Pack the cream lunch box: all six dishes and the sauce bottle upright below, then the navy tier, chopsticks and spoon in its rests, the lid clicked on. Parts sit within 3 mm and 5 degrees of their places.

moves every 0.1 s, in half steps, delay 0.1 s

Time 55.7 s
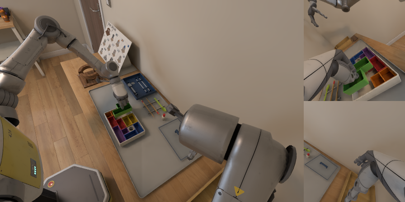C550 R546604295500600500585500553104t509490633i525612635m507613635r489613631e505603214 L466678387511598485448518584000t518454634i518442636m507451568r489453560e378587431

L499500499500500503500t504463478
Lt504463478i509542473
L497498500t504463479
L497500500t504463479
L494510500t504463479
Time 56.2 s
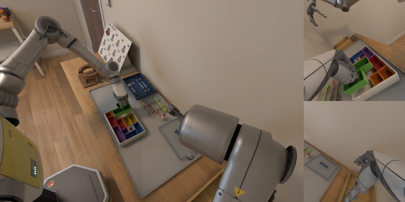C550 R546604295500600500585500553104t509490633i525612635m507613635r489613631e505603214 L466678387509598485448518584000t518454633i518442636m507451568r489453560e378588431

L494522500t504463479
L497524500t504463479
L499522501501500499500t504463479
L497524500t504463479
L499526499t504463479
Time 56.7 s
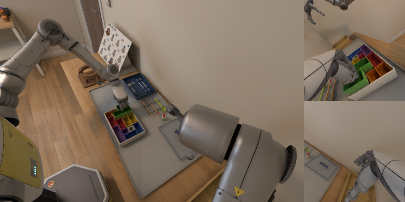C550 R546604295500600500585500553104t509490633i525612635m507613635r489613631e505603214 L465684387510598486448517584000t518454633i518442636m507451568r489453560e379591431

L499526499t504463479
L497524500t504463479
L497520500t504463479
L497514500t503471486i507533482
L499508499t501490496i502512495
